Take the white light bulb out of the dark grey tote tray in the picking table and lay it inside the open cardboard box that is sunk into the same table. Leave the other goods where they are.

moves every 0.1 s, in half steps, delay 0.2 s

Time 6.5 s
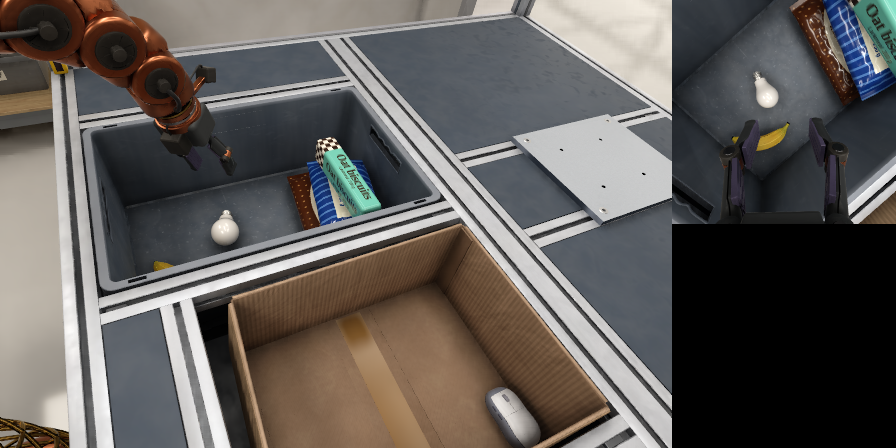C549 R456627394521595525596485476055e402543342

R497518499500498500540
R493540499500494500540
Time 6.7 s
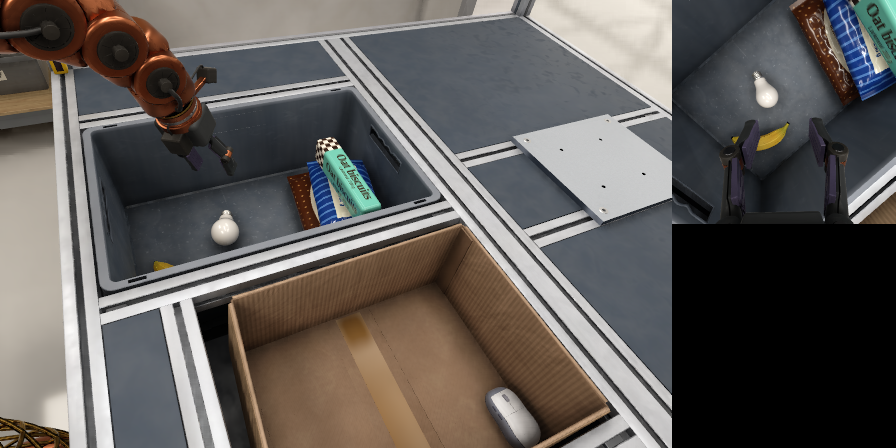C549 R456627394521595525596485476055e402543342

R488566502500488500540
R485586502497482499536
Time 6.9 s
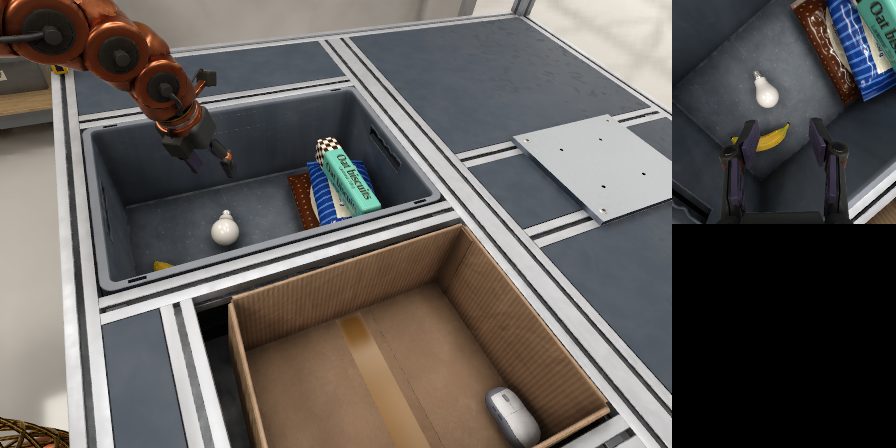C549 R455632394520595525596485478060e402544343

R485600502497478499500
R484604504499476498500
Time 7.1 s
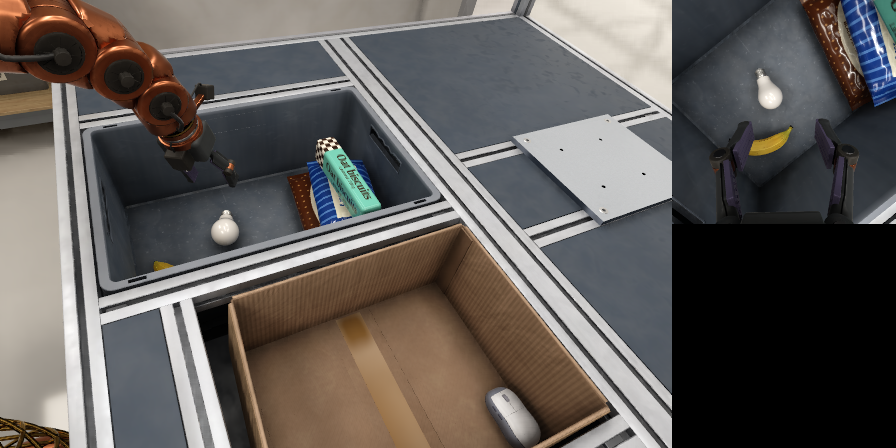C549 R454641394519595526598485484076e404548345

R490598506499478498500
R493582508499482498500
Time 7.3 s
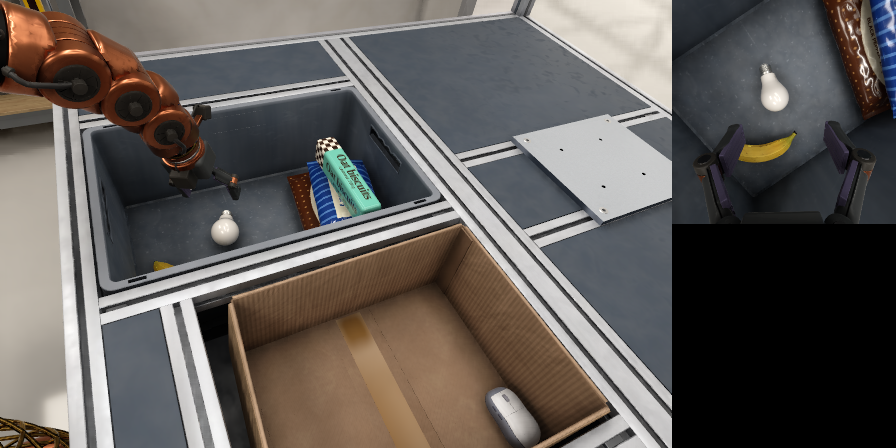C549 R452652395516595527599485493093e407554348

R498564508
R500542509502494499500
